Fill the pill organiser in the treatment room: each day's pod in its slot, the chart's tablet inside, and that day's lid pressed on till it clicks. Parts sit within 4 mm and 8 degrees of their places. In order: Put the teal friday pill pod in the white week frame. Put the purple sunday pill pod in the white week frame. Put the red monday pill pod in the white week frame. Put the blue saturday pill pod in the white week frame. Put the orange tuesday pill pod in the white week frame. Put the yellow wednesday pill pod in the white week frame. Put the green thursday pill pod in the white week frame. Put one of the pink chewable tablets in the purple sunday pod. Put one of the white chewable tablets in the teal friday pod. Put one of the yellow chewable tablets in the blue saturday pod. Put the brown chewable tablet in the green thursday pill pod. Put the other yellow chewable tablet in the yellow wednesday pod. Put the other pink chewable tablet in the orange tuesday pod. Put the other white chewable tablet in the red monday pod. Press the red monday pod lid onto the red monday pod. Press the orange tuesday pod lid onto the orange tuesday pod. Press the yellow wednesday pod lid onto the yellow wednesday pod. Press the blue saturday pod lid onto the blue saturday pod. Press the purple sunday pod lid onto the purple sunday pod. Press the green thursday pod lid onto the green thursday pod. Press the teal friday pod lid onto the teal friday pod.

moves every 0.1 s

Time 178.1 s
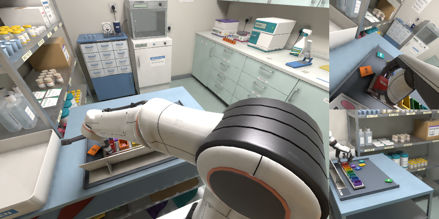C539 R434646358500600500466500594046t521532676i533599677m509599676r486561580l469559572e524537272

R502501499t501506499i500497500m500497500r500500499l501500500
R502498499t500499500i500500499m500500499r500499500l500500501
R502498499t500499500i500501499m500500499
Rt500499500i500502500m500501500
Rt500499500i500502500m500502500l501500500
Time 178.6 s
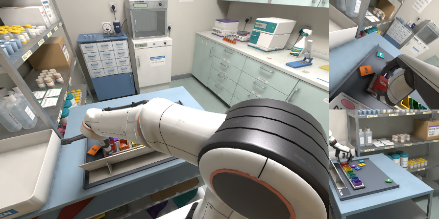C539 R435645358501600500466500594050t521529677i533601677m509601676r486560580l468559573e525537271

Rt500496500i500504500m500504500
Ri500503500
Rr500499502l501499502
R500498500i500502501m500502501r501496505l500500505
R498491500500501500500i500502501r500498508l500498505
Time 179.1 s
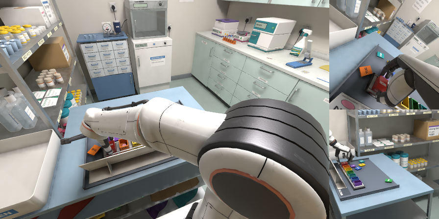C539 R435645358501600499466501594059t521525677i534605678m509605677r486557583l469559576e525537272

R496484500500504500500t501498500i500504500m500504501l502496505
R491485499500507500500t501496500i500505500m500505501r500500504l501497505
R486490499500510500500r500500503l501499505
R482496499500513500500t500498500r500500503l500501504
R480500499500515500500m500501500r500500503l501500503
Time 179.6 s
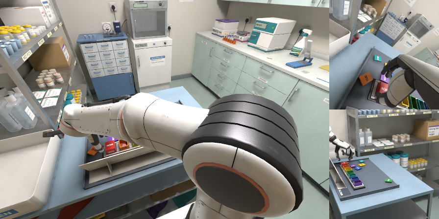C539 R427639357500600500484500599067t521522677i534611678m509610678r486557591l470556583e521537274

R479504499500516500500r500500503
R480505499500515500500r500500503
R482506499500514500500
R484507499501513500500
R487510499500510500500
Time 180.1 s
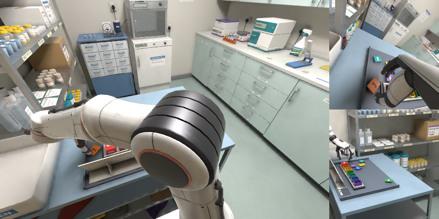C539 R417643357500600500512500599068t521522677i534611678m509611678r486557594l470555584e506540281

R491511499500506500500
R497507499500503500500
hold
R501498500
hold
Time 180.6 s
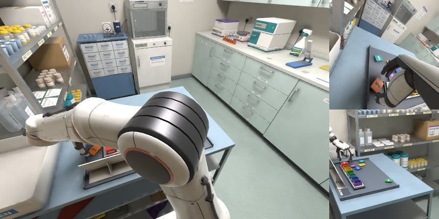C539 R415645357501600500516500599068t521522677i534611678m509611678r486557594l470555584e501541282

R501501500
R501509500
R501517500
R501518500
R501514500500500501500
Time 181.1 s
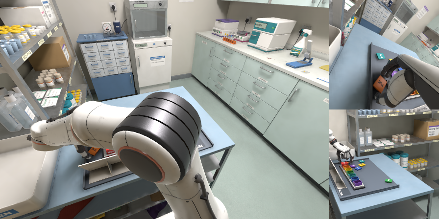C539 R415652357501600500516500599068t521522677i534611678m509611678r486557594l470555584e499542283

R501507500
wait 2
Rt500503500i500498500m500497500
Rt500509500i500492500m500492500
Rt500512500i500488500m500488500
Rt500512500i500489500m500490500
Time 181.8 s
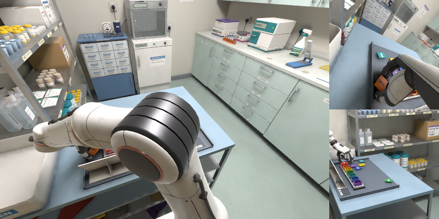C539 R415653357500600500516500599054t521528677i534604678m509603678r486557594l470555584e498542284

Rt500503500i500499500m500499500r500500499
Rt501507498i499498499m500500499r500500496l500501497
Rt502511497i499496498m500499498l501500496
Ri499495499r500500496l501501496
Rt501511498i499491499m500495499r500500496l501501496
